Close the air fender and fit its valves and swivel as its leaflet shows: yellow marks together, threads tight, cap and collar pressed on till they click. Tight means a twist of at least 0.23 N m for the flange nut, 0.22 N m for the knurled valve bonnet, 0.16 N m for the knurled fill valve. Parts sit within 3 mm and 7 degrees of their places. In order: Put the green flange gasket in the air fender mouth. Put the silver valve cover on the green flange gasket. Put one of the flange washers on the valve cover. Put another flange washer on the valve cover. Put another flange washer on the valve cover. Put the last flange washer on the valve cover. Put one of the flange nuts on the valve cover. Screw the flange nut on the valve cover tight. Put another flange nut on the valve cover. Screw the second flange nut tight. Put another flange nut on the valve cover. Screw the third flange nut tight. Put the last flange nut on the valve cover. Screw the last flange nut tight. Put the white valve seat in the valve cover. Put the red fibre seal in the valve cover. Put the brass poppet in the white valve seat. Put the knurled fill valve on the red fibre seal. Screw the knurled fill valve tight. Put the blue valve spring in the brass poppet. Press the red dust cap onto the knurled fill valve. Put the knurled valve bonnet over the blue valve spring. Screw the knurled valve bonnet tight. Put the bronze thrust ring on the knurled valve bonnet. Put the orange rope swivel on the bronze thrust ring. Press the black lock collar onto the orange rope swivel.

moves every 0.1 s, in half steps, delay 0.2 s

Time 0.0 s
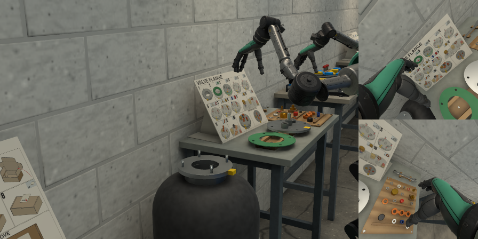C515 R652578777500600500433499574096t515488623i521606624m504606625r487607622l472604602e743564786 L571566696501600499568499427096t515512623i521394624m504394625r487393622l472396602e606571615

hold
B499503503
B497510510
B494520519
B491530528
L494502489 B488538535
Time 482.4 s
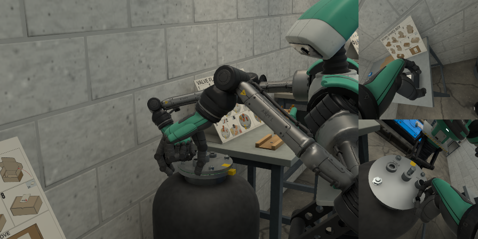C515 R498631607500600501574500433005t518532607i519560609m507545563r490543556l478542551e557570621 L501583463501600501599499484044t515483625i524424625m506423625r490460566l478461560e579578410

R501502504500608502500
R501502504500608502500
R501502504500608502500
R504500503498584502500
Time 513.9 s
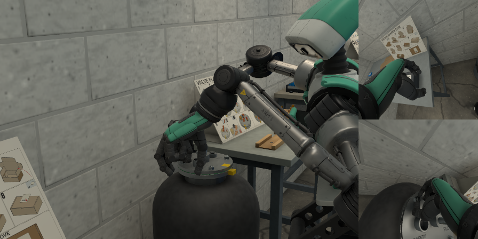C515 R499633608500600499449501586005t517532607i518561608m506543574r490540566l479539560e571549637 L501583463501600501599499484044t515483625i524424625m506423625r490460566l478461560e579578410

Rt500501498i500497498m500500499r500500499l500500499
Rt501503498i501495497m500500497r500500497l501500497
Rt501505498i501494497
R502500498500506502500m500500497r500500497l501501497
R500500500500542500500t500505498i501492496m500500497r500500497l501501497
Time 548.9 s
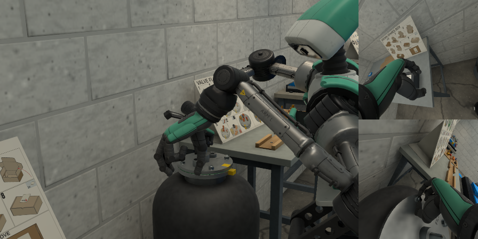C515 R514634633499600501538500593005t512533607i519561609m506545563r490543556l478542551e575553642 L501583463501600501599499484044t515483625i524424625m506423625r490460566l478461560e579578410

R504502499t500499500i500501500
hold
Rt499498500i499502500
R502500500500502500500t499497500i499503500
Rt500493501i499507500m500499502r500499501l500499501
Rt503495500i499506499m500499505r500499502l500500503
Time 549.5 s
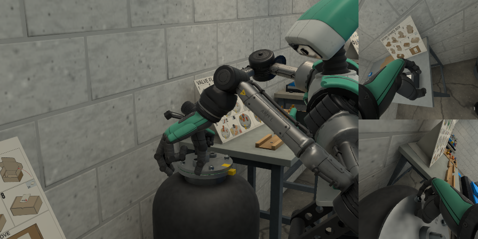C515 R514634632499600501539500592007t512532607i519562609m506545563r490543556l478542551e575553642 L501583463501600501599499484044t515483625i524424625m506423625r490460566l478461560e579578410

Rt504497500i499503499m500500506r500498506l500499504
Rt504500499m500500506r500499504l501498506
Rt503500499m500500506r500497504
Rm500499505r500498503l500499502
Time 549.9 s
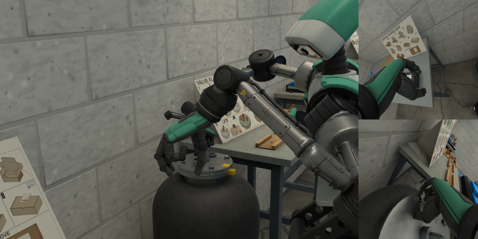C515 R514634632499600501539500592015t514526607i518568608m506544567r490542558l478542554e575553642 L501583463501600501599499484044t515483625i524424625m506423625r490460566l478461560e579578410

Rr500499503l500500502
Rr500500502
R500496500m500500501r500500502
R500486500r500501502
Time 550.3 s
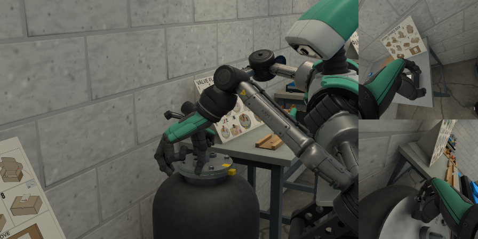C515 R514634632499600501539500592015t517526606i517568608m506544573r490539564l478540558e575553642 L501583463501600501599499484044t515483625i524424625m506423625r490460566l478461560e579578410

R500474500l501499501
R500456500
R500440498
R500424498
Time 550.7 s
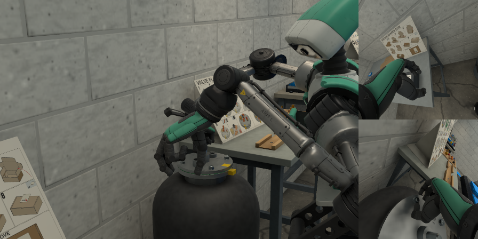C515 R514631632499600501539500592015t517526606i517568608m506544574r490540566l479539560e575552642 L501583463501600501599499484044t515483625i524424625m506423625r490460566l478461560e579578410

R504418499500506500500
R518438491498526500500e509472498
R532468484500546498500e496478489
R532488482500548498500e493478486
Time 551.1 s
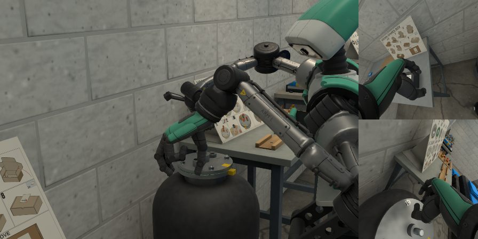C515 R515615632498600500542500591015t517526606i517568608m506544574r490540566l479539560e578546643 L501583463501600501599499484044t515483625i524424625m506423625r490460566l478461560e579578410

R525498487500538498500
R514498493500522500500
hold
hold
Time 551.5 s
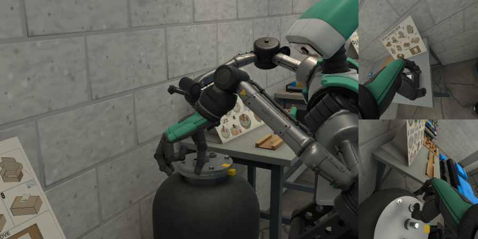C515 R521613629499600501567500574015t517526606i517568608m506544574r490540566l479539560e578542641 L501583463501600501599499484044t515483625i524424625m506423625r490460566l478461560e579578410

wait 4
R500500498
hold
hold
hold
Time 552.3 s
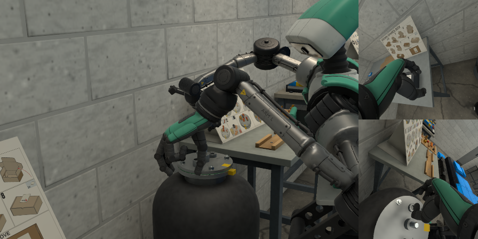C515 R521613629499600501568500573015t517526606i517568608m506544574r490540566l479539560e578542641 L501583463501600501599499484044t515483625i524424625m506423625r490460566l478461560e579578410

B497498499
B488492495
B476485491
B466479487
R513496505 B461477485
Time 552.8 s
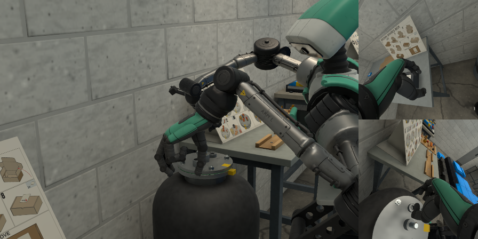C515 R523613629500600501568500573015t517526606i517568608m506544574r490540566l479539560e580542642 L502584464502600501599498484044t515483625i524424625m506423625r490460566l478461560e581578411

B462477486
B469481489
B481488493
hold
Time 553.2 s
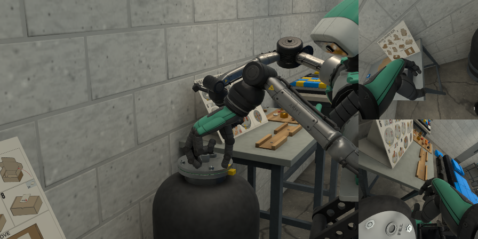C515 R546613637499600501571501570015t517526606i517568608m506544574r490540566l479539560e602542647 L519583473501600500598499480044t515483625i524424625m506423625r490460566l478461560e593578416

B499496499
B500492499
B499487499
B499482499
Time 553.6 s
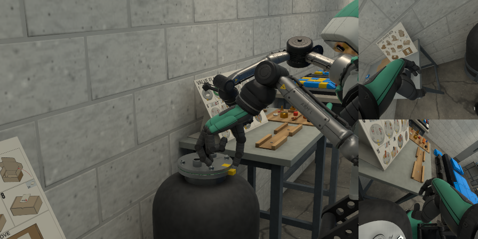C515 R552613639499600501572500569015t517526606i517568608m506544574r490540566l479539560e609542649 L522583475501600501598499479044t515483625i524424625m506423625r490460566l478461560e598578418

B499477499
B499473498
B498469498
B498465498
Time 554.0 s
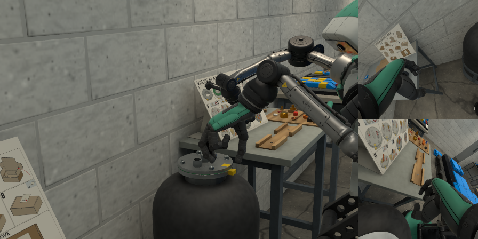C515 R556613646499600501572500569015t517526606i517568608m506544574r490540566l479539560e612542655 L526583482501600501598499478044t515483625i524424625m506423625r490460566l478461560e600578425

B498461497
B498457497
B497453497
B497449497
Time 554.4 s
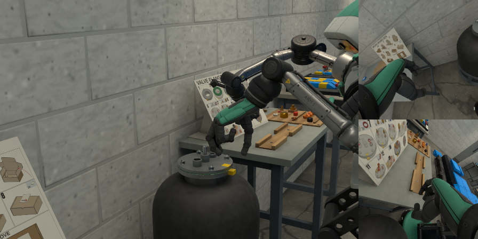C515 R562613659499600501573500568015t517526606i517568608m506544574r490540566l479539560e619542668 L531583495502600501597499478044t515483625i524424625m506423625r490460566l478461560e605578438

B497446496
B497444496
B496442496
B496439496
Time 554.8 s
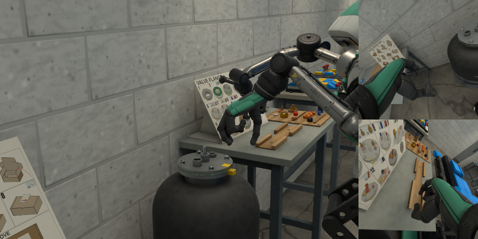C515 R572613678499600501573500568015t517526606i517568608m506544574r490540566l479539560e629542687 L539583515502600501597499477044t515483625i524424625m506423625r490460566l478461560e614578457

B496437495
B496435495
B496434495
B496433496
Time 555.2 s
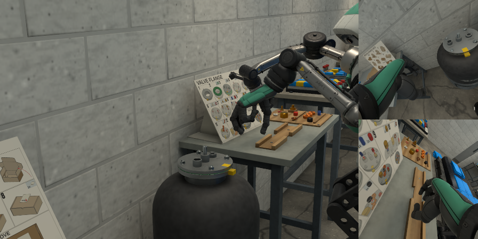C515 R585613702499600501574500567015t517526606i517568608m506544574r490540566l479539560e642542710 L550583539501600501597499476044t515483625i524424625m506423625r490460566l478461560e623578479

B496433495
B496432495
B496432495
B496433496
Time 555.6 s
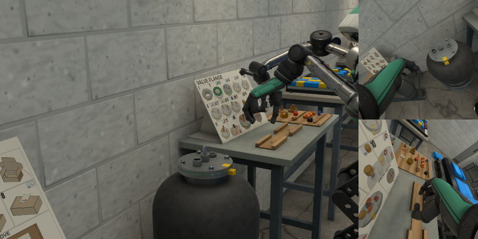C515 R599613728499600501575500566015t517526606i517568608m506544574r490540566l479539560e657542735 L562583565501600501597499474044t515483625i524424625m506423625r490460566l478461560e635578505

B496434496
B496434495
B496436495
B496438496
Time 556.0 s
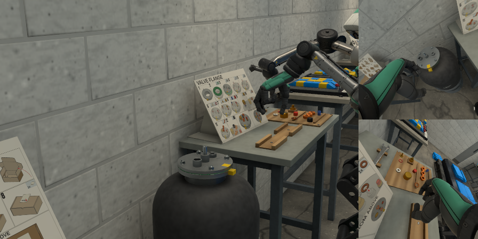C515 R614613753499600501576500565015t517526606i517568608m506544574r490540566l479539560e671542759 L575583592501600500596499473044t515483625i524424625m506423625r490460566l478461560e646578530

B496440496
B497442496
B497445496
B497448496
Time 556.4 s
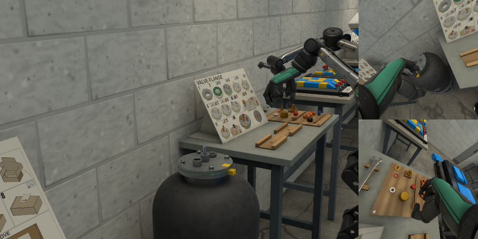C515 R628613777499600501577500564015t517526606i517568608m506544574r490540566l479539560e686542782 L587583616501600500596499472044t515483625i524424625m506423625r490460566l478461560e658578553

B497451497
B497455497
B497458497
B498462497
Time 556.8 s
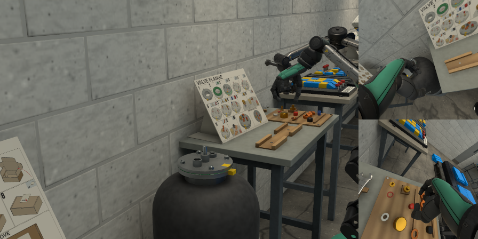C515 R640613797499600501578500563015t517526606i517568608m506544574r490540566l479539560e698542802 L597583636501600500596499471044t515483625i524424625m506423625r490460566l478461560e667578573

B498466498
B498471498
B499475498
B499480499
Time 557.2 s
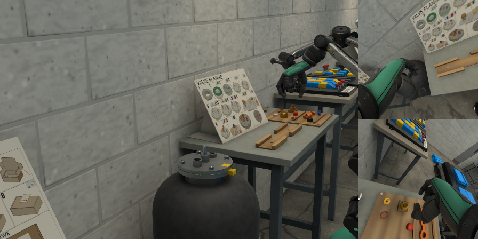C515 R649613812499600501578500562015t517526606i517568608m506544574r490540566l479539560e707542816 L605583651501600500595499470044t515483625i524424625m506423625r490460566l478461560e675578587

B499484499
B499489499
B500494499
hold
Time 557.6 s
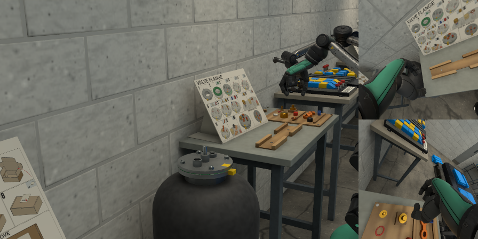C515 R654613819499600501578500562015t517526606i517568608m506544574r490540566l479539560e712542823 L610583659501600500595499470044t515483625i524424625m506423625r490460566l478461560e679578595

hold
hold
hold
hold
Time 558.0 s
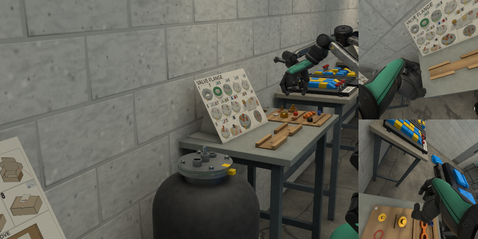C515 R655613821499600501578500562015t517526606i517568608m506544574r490540566l479539560e713542825 L610583661501600500595499469044t515483625i524424625m506423625r490460566l478461560e679578596

hold
hold
hold
R484506487t500495500i499504499
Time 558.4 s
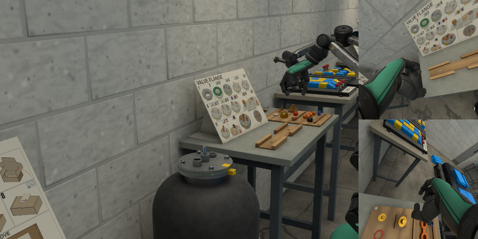C515 R655613821499600501578500562015t517526606i517568608m506544574r490540566l479539560e713542825 L610583661501600500595499469044t515483625i524424625m506423625r490460566l478461560e679578596

R469514473
R449522459
R435528448
R424532440
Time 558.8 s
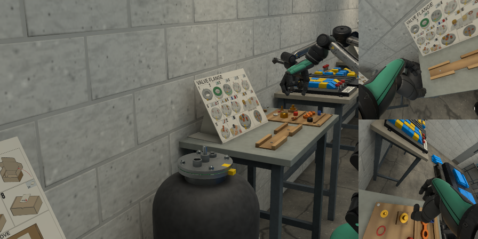C515 R652614818499600501578500562020t517522606i517571607m506544574r490540566l479539560e709543823 L610583661501600500595499470044t515483625i524424625m506423625r490460566l478461560e679578596

R421534435
R421534435
R423534438
R433528446500500502500
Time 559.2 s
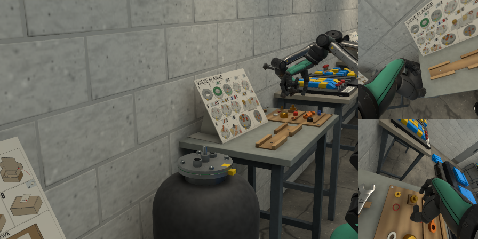C515 R637621807500600501579500562022t517521606i517572607m506544574r490540566l479539560e694549811 L610583660501600500595499470044t515483625i524424625m506423625r490460566l478461560e679578596

R447522457
R467514473500500502500
R481508484
R489504492
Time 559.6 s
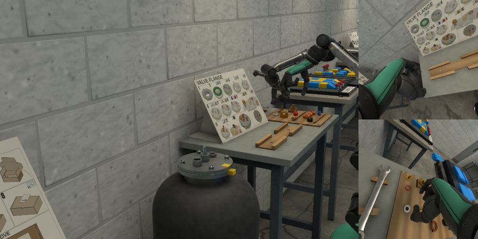C515 R623627796500600500579500562022t517521606i517572607m506544574r490540566l479539560e682558795 L610583660501600500595499469044t515483625i524424625m506423625r490460566l478461560e679578596

R493502496
hold
R498500500
hold
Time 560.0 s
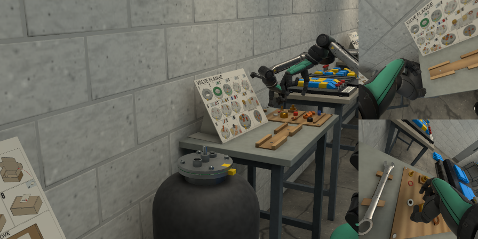C515 R620628793500600500579500562022t517521606i517572607m506544574r490540566l479539560e680560791 L610583660501600500595499469044t515483625i524424625m506423625r490460566l478461560e679578596

hold
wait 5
R502516502
R502532502500502500500
R502544500e495532493
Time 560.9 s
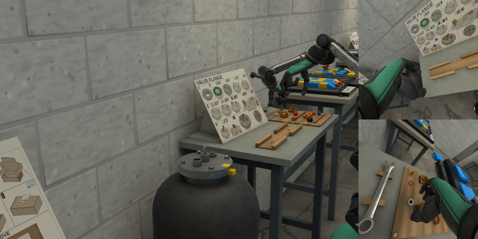C515 R620628793500600500579500562022t517521606i517572607m506544574r490540566l479539560e680560791 L610583660501600500595499469044t515483625i524424625m506423625r490460566l478461560e679578596

R500544498e499540496
R500538498e501536496
R502526500e500522498
Re500510500
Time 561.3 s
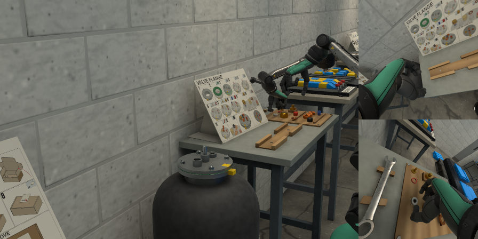C515 R620636793500600500579500561022t517521606i517572607m506544574r490540566l479539560e679566790 L610583660501600500595499469044t515483625i524424625m506423625r490460566l478461560e679578596

R500504500
R500500500
hold
hold
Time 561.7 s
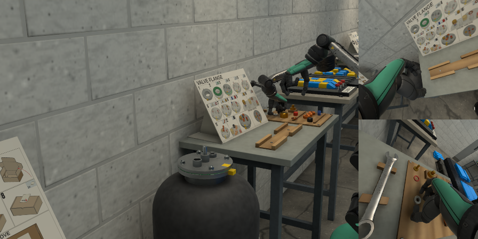C515 R620640794500600500579500561022t517521606i517572607m506544574r490540566l479539560e680569789 L610583660501600500595499469044t515483625i524424625m506423625r490460566l478461560e679578596

Rt500503500i500498500
Rt500505500i500495500
hold
Ri500496500
Rt500502500i500496500
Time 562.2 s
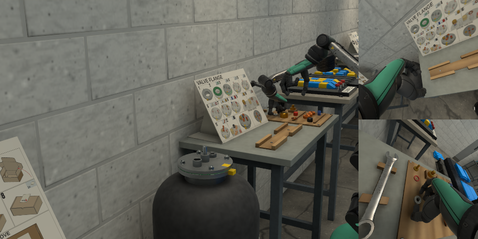C515 R620640793500600500579500561019t517523606i517570607m506544574r490540566l479539560e680569789 L610583660501600500595499469044t515483625i524424625m506423625r490460566l478461560e679578596

Ri500496500
Rt501502500i501495500
Rt501503500i501495500
Rt500504500i500495500
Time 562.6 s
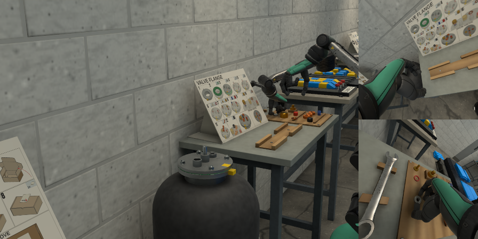C515 R620640793500600500579500561012t517527606i518565607m506544574r490540566l479539560e680569789 L610583660501600500595499469044t515483625i524424625m506423625r490460566l478461560e679578596

Rt500501500i499500500
Rt500501499i500498499m500500499r500500499l500500499
Rt500503498i501496498m500500497r500500497l500500498
Rt500505498i501494497l501500497
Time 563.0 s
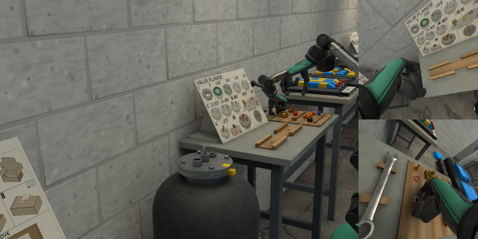C515 R620640793500600500579500561009t517529607i518562608m506544574r490540566l479539560e680569789 L610583660501600500595499469044t515483625i524424625m506423625r490460566l478461560e679578596

Rm500500497r500500497
R500498500t500506498i501493497m500500497r500500497l501501497
R500488500t500506497m500500497
R500474500m500500497r500500497l500500498
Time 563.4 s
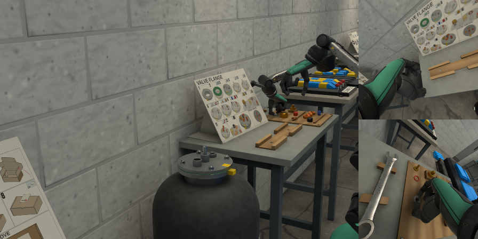C515 R620640793500600500579500561008t518530607i518562608m506544571r491540563l479539557e680569789 L610583660501600500595499469044t515483625i524424625m506423625r490460566l478461560e679578596

R502456500m500500497r500500497l500500498
R506440499500502500500
R525428497500512500500m500500497r499501497l500501498
R546422493500522500500e523438547
